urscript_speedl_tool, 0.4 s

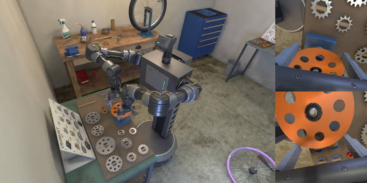R -118 925 855, 7 99 -12, -87 0 -49, 99. L -50 925 736, -8 99 12, -86 0 -51, 100. Base. Camera 1905, 3 68 73, 100 -4 0

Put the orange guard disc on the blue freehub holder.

speedl(in_tool([-0.001, 0.000, 0.006, 0.00, 0.00, 0.00]), a=5) # right
rq_move(32) # right
speedl(in_tool([0.002, 0.000, 0.007, 0.00, 0.00, 0.00]), a=5) # left
rq_move(32) # left
set_base([0.000, 0.000, 0.000])
